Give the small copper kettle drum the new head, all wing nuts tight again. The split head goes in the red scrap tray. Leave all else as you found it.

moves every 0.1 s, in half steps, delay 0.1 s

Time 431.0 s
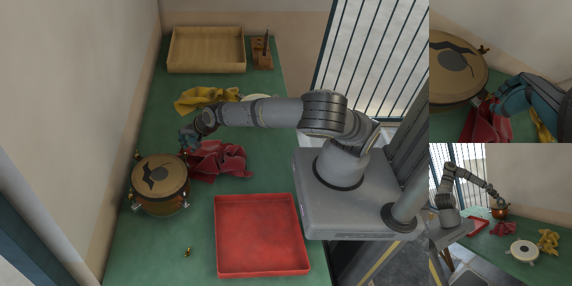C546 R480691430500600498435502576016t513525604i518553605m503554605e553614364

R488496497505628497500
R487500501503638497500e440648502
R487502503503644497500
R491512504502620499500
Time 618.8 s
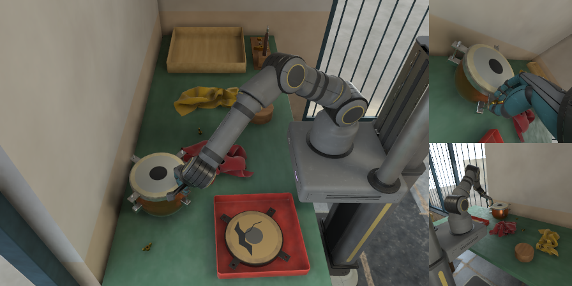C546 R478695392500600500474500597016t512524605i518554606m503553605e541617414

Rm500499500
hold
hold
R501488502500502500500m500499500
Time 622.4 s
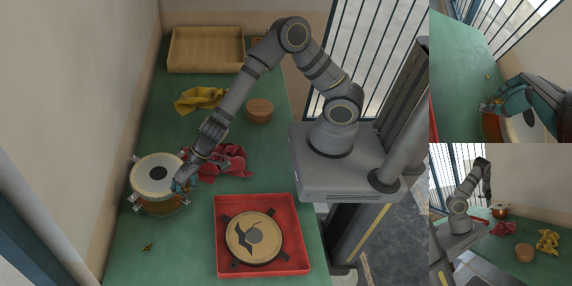C546 R481697391502600501407502464018t512524605i518554606m504555605e552599439

R491488504499622504500
R491492504501632504500t501502499e483518432
R493494504501640502500m500497499e465540438
R495498505501644502500
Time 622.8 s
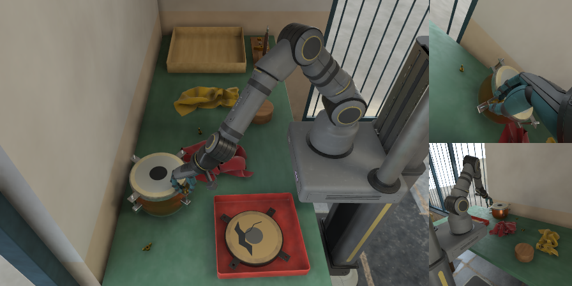C546 R479695392501600499408501539017t513524605i518554606m504554606e551600425

R497498505502646500500
R499498506502646500500
R499494504502626499500
R501484502502580499500t501503499m499498499
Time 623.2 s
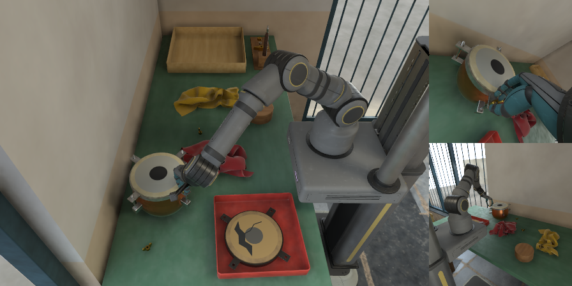C546 R478695392500600499462501592017t513524605i518554606m504553605e544610417

R502476500502518500500e494508499
R502472500500446500500
R504476499500394500500t500502499
R510484500500364500500t499500500m501500500
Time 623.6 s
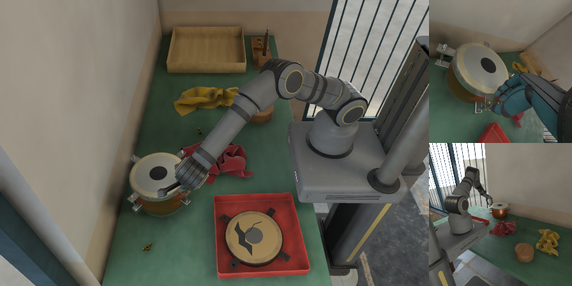C546 R478691392500600500456500590014t514527604i518554606m503552605e545609417

R518492502500358500500t499499501m501502501
R523498506500356500500t499498501
R523498506498360500500e556446567
R519500505498368500500e540466565
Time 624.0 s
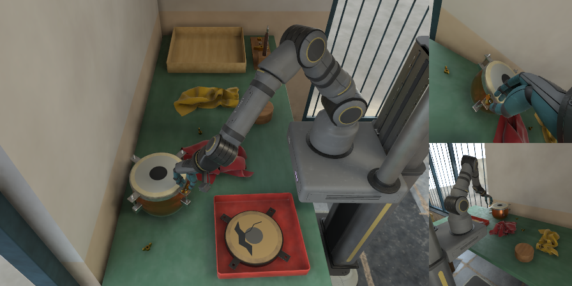C546 R482691392500600501403500524016t513525605i518554606m504553606e556596427

R514500503499378498500e515488574
R510502502499388498500e489516600
R503502503498396500500e464554646
R499498504496400499500
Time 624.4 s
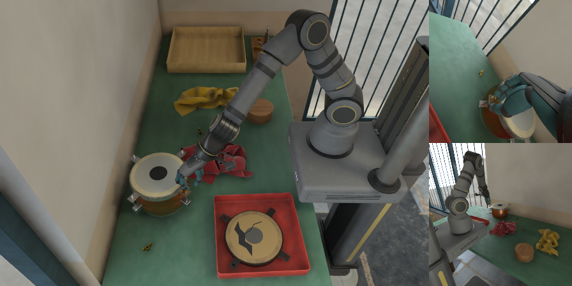C546 R485692392501600502411502455016t513525605i518554606m504554606e556597444

R493492504496396501500
R491488504494388499500
R488492505496378499500
R486496505497368497500
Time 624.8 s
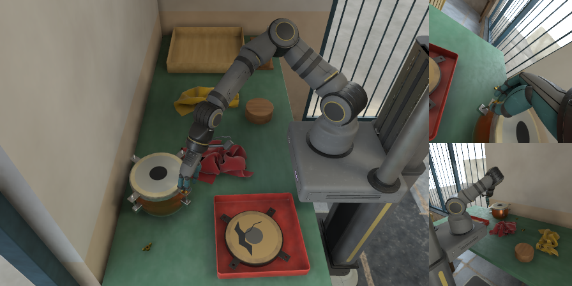C546 R484690393500600502458502409016t513525605i518554606m504554606e546624470

R485500503497360497500
R484502500497356497500
R488512499499382498500
R494528499499430498500
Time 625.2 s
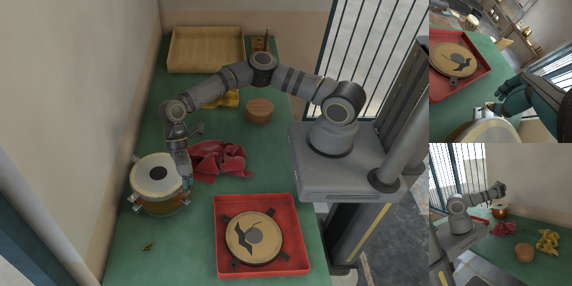C546 R481691393500600500539500408016t513525605i518554606m504554606e534642457

R500534500500472498500e485528466
hold
hold
R500500500
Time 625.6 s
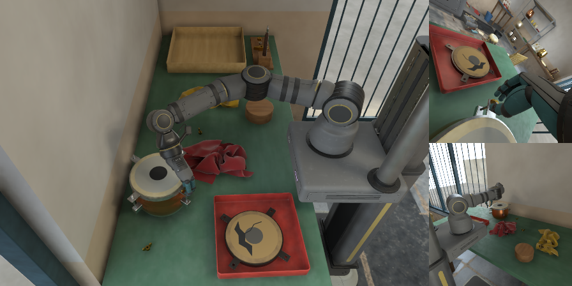C546 R481695393500600500550500414016t513525605i518554606m504554606e532645453

hold
hold
hold
R498500500500550502500
R499498498501598502500
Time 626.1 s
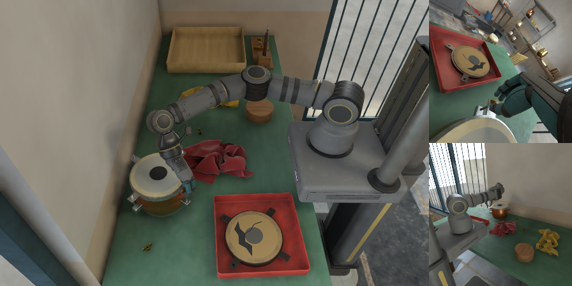C546 R481695393500600500550500413016t513525605i518554606m504554606e533645454

R500498500500636500500e559442606
R500496498498642500500
R499498496496636501500
R499500496498626501500t501500500e547346468
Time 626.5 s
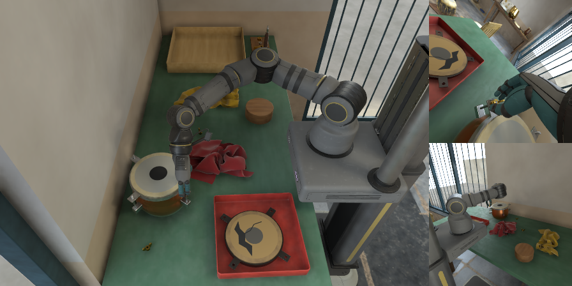C546 R480695392500600502475502403017t512525605i518554606m504555606e543630468

R501504496498614501500m499498499
R500504498500604500500
R498500500500598502500t502501500
R496492501500600502500e547410328
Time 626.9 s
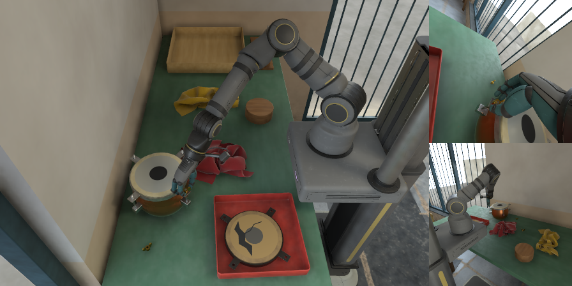C546 R480697392501600501423502436017t512524605i518554606m503554605e548609455

R493488503499608504500t502502500m500498499e535452369
R491488502499616504500
R491492504501626504500t501502499
R493496504501636502500t500502499
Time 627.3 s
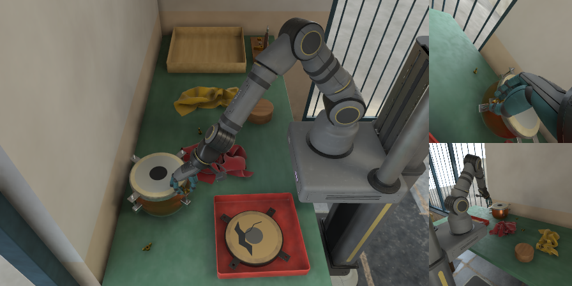C546 R479696391501600499400501504017t513524605i518554606m503554605e553598427

R495498505502642500500
R497500503502644499500m501498499
R499500504502644499500
R501500504502636499500t501504499m501499500e447592446
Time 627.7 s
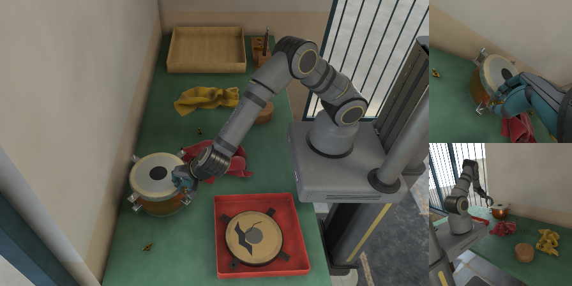C546 R478695392500600499437501578017t512523605i518554606m503553605e546608416

R501490502502596499500t502504499
R501480502502540499500
R502474500500466498500t502504500
R502474499500406500500m499499500
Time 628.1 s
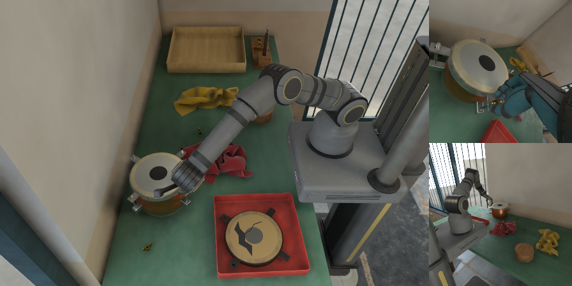C546 R478693392500600500483500599016t512525604i518554606m504553605e542614413

R510482500500370500500t501502500m499500500
R518490502500358500500t500498500m499501500e566410567
R523498506500356500500
R523500506500358498500
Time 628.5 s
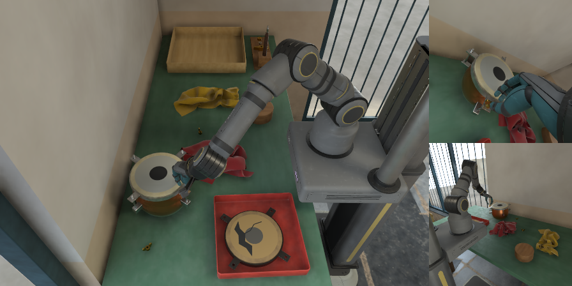C546 R480691392500600500420500560014t513527604i518554606m503553605e553599423

R520500503500368498500
R516500504499380498500
R510502502499388498500
R505504503498394500500e471538633
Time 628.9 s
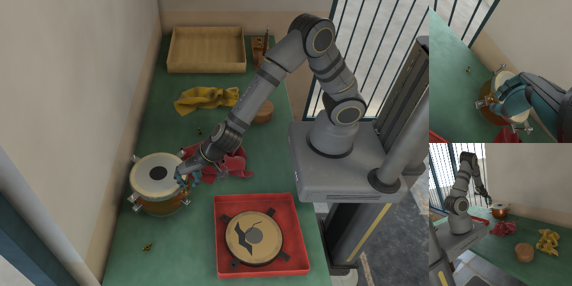C546 R483691392501600501400501492016t513525604i518554606m503553605e559594430

R501502502498398500500
R495494503496398499500
R491488504494392499500
R488488505494384499500
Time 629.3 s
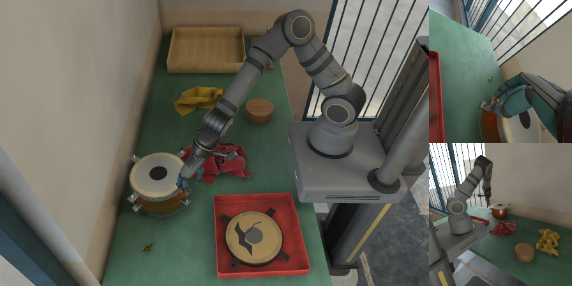C546 R485692392501600503425502434016t513525604i518554606m503553605e552605456

R486494505496372499500
R485498505497364497500
R484502500499358498500
R485506501499366498500
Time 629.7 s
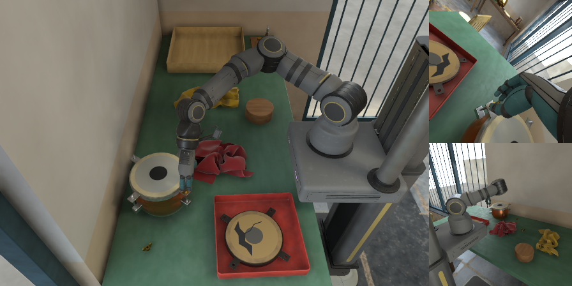C546 R482690393499600502490501400016t513525604i518554606m503553605e542634469

R492522498499408498500
R498534500499466498500e479536460
R502530500500542498500
R500514500502600500500
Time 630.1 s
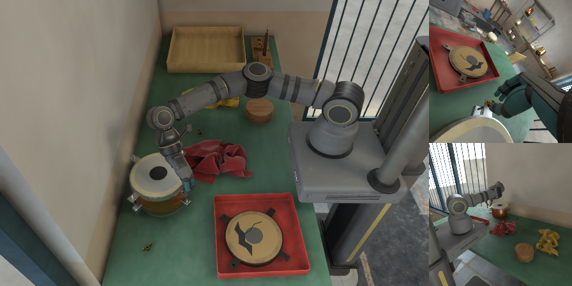C546 R480694393500600500547500412016t513525604i518554606m503553605e533645456

R500502498500634500500
R501498496498642500500
R501498496496634499500e553372521
R501502496498626500500
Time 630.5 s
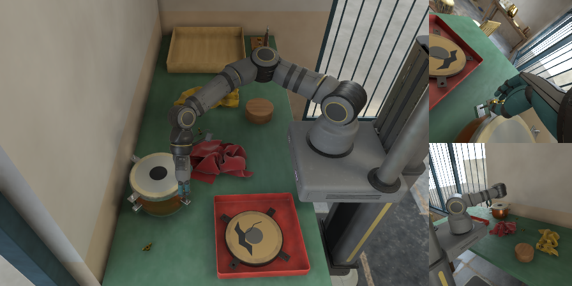C546 R480695392500600501473501404017t513525604i518554606m503554605e543629468

R500504498498614500500m501499500
R500504498500606500500e544338340
R498498500500600502500t501501501
R494490501500602502500
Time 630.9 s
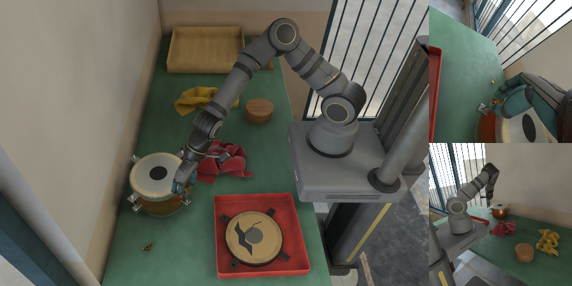C546 R481697391502600501418502443017t512524604i518554606m504554605e550602445

R491484502499610504500e538458365
R489486504499618504500t501502500m499498500
R489490504501628504500m499497499
R491496504501636502500t501503499
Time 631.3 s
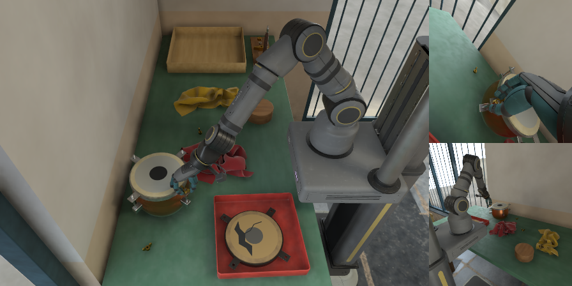C546 R480696391501600500400501496018t512524605i518554606m504555606e554597428

R495498505501642502500
R497498505502644500500
R499498506502646500500t501504499m500498500
R499498504502634499500
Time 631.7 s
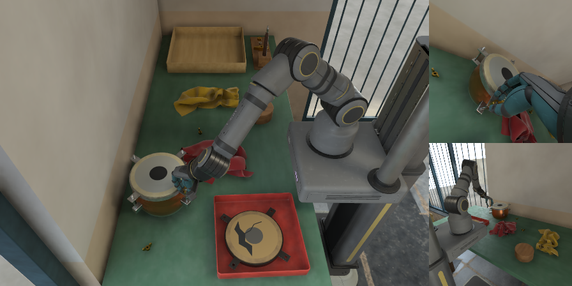C546 R478696392500600499439500579017t512524605i518554606m503553605e546608415

R501500502502592499500t502504499
hold
R502498500500512500500t502503499
R501498502m500499499
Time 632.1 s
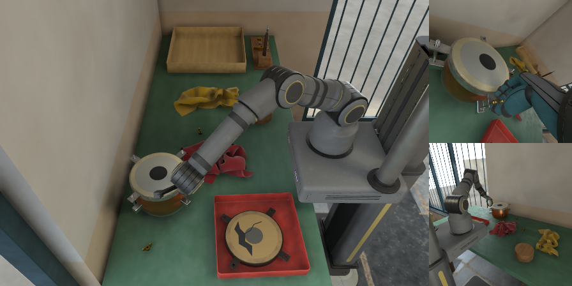C546 R478696392500600501486500599016t513525604i518554606m503553606e542617410

hold
hold
R500488502
R500476502498492500500e503484513
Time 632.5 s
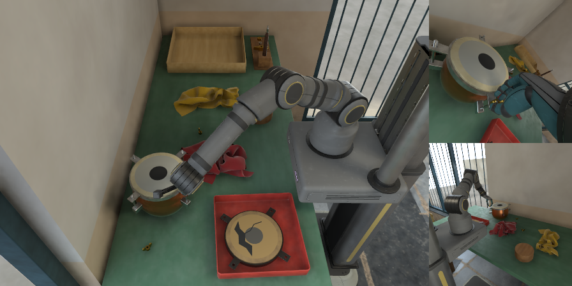C546 R478695392500600500486500599015t513526604i518554606m503554605e542617410

R500470500498452500500e522450528
R502474500498404500500t500501500e543420545
R512482501500370502500t499500500e563404556
R524490504500358502500t499498500m500501500
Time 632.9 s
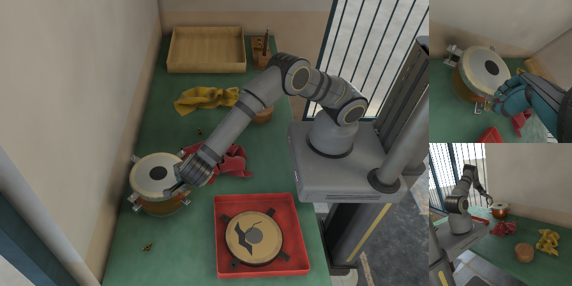C546 R479691392500600500443500582014t513527604i518554606m503553605e548605416

R531496507500356500500
R531500507500358500500
R527500506500372500500
R519500505498384500500
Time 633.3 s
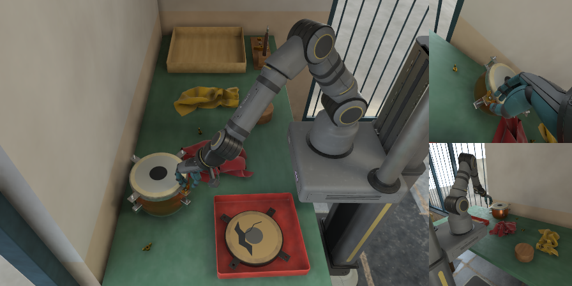C546 R484691393500600500401500510016t513525604i518554606m503553605e560593427

R513502505499396498500
R507504506499404498500
R501502504498410500500
R497498503498412500500
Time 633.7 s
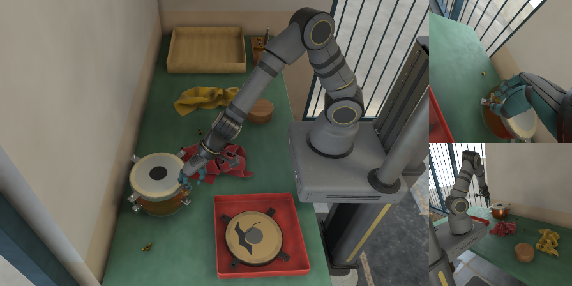C546 R487692393501600502413502451016t513525604i518554606m503554605e558596443

R493492503496406501500
R489490504496400499500
R485490503496390499500
R481496502497376497500
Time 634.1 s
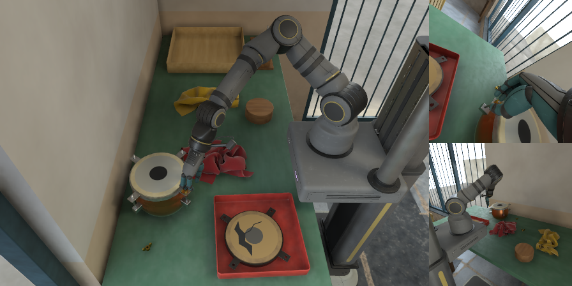C546 R485691393500600502456501410016t513525604i518554606m503554605e548621470

R478500499499364498500e424642464
R476502498499356498500e418606405
R480510497499374498500e428570380
R488526497499418498500
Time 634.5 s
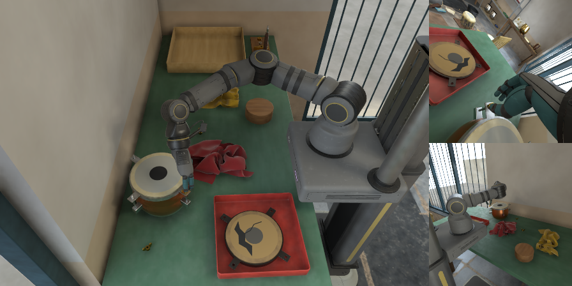C546 R481691393500600500536500407016t513525604i518554606m503554605e535642459

R497534497500482500500
R500526498502556500500
R500510498502608500500
R500500498500636500500e558434594
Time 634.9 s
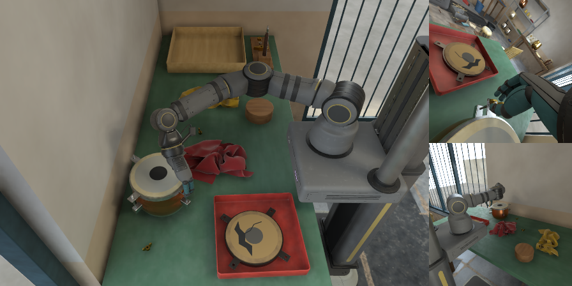C546 R480695393500600500531500405016t513525604i518554606m503554605e534644457

R501498496498640500500
R501500496498634501500t500500501
R501502496498624500500m500499500
R500504498498612500500
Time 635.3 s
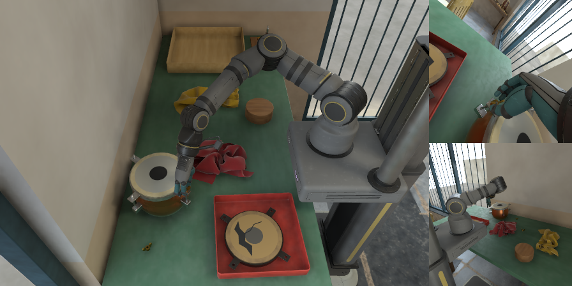C546 R480696392500600501444501417018t512524605i518554606m503554605e545621465

R498502500498602500500t502502500e545346336
R496496501500596502500e550382315
R494490501500600502500m500498500
R491486502499608504500
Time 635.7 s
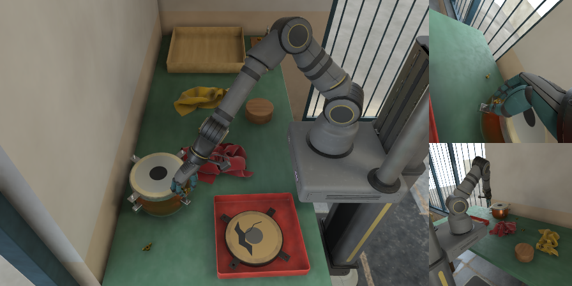C546 R480697391502600501407502464017t513524605i518554606m504555606e552599436

R491488502499618504500e516492407
R489490504501630504500t501502499m500497499
R491494504501638502500
R495496505501644502500
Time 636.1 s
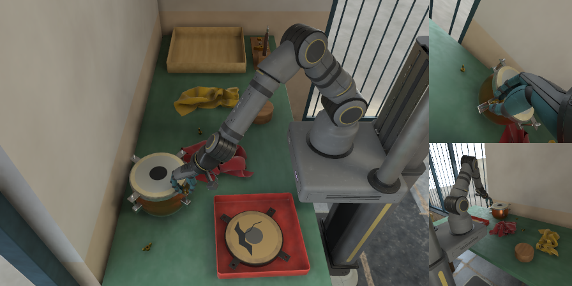C546 R479696392501600499404501527017t513524605i518554606m504554606e554598424

R497496503502646500500t501503499m500498499
R499498506502646500500
R499494504502630500500t501504499
R501486502502586500500
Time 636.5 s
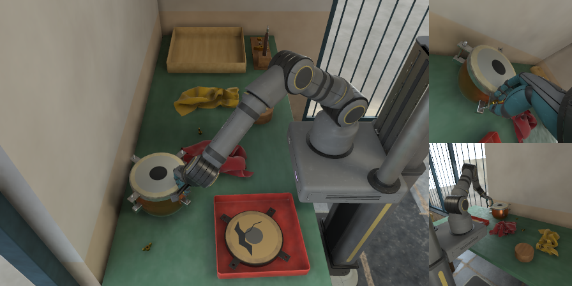C546 R478696392500600500468500595017t513524604i518554606m504553605e544612411

R502476500500526500500e492512498
R500472500500454500500t501503500e521456525
R502474500500398500500
R512482501500366500500t500500501m499500500
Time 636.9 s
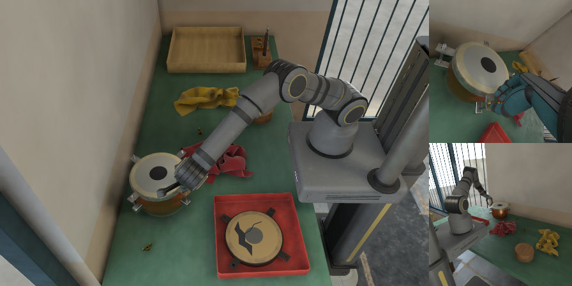C546 R478692392500600500458500591013t513528604i518554606m504552605e546609413

R522492503500358500500t500498500m500501500
R527496506500356500500t499498500
R527498506500360500500m500501500
R523498506498374500500
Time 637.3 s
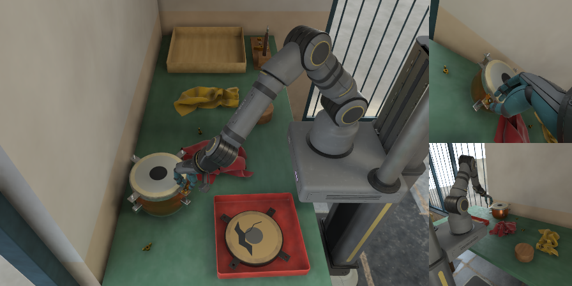C546 R481691393500600501407500536015t513526604i518554606m504553605e555597421

R518500504498388500500t500499500
R509502504499398498500
R503504505498404500500e465532629
R499502504498410500500
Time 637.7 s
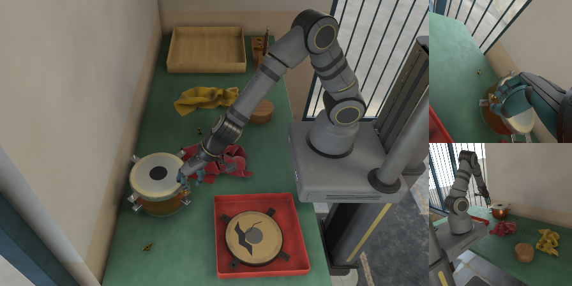C546 R485692393501600502408502461016t513525604i518554606m503553605e559594437

R497496503496412501500
R493490503496404499500
R491488504496396499500
R485492505496382499500
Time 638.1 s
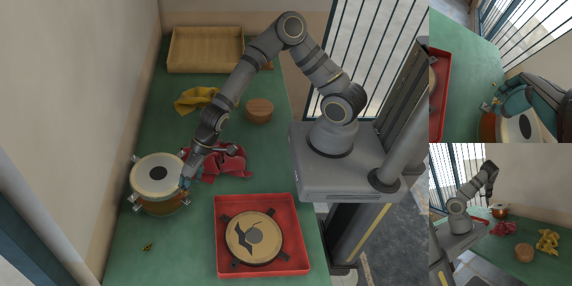C546 R485692393500600502438501421016t513525604i518554606m503553605e552608460

R483496504496370499500
R479502501499360498500
R480502499499356498500e419592390
R484514496499386498500e436560386
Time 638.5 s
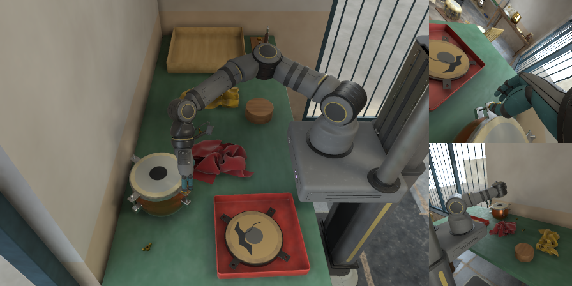C546 R481691393499600500523501403016t513525604i518554606m503553605e537639462

R493530496499434498500e465538424
R500534500e485520468
Re496508493
R501508502
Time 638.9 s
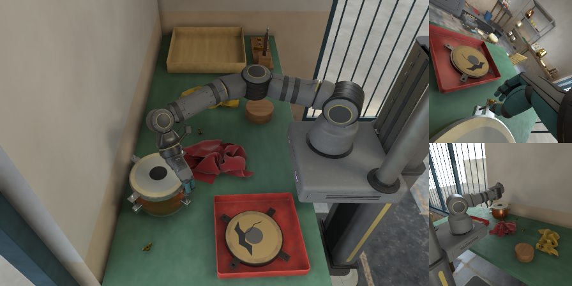C546 R481695393500600499550499414016t513525604i518554606m503553605e532645453

hold
hold
hold
R498498500502548500500
R499498498502598500500e544468591
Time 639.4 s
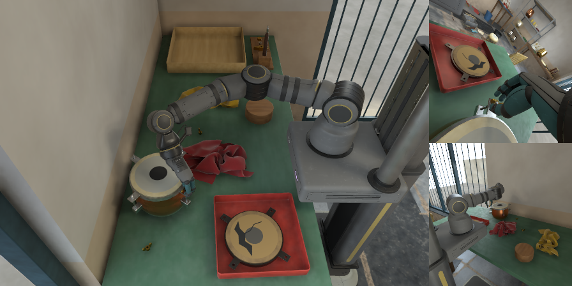C546 R481696393500600500549500413016t513525604i518554606m503553605e533644454

R500496498500636500500
R503496497498642501500
R499498496498634501500e554376525
R499502496498624501500
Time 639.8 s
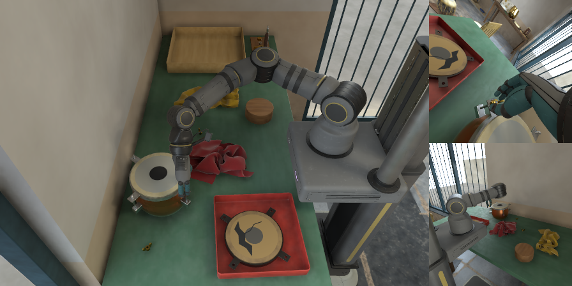C546 R480696392500600502475502403017t512524604i518554606m503555605e543629468

R500502498498614500500
R500502498498602500500t501501500
R498500500498596501500
R496494501500594502500t501502500e551410319
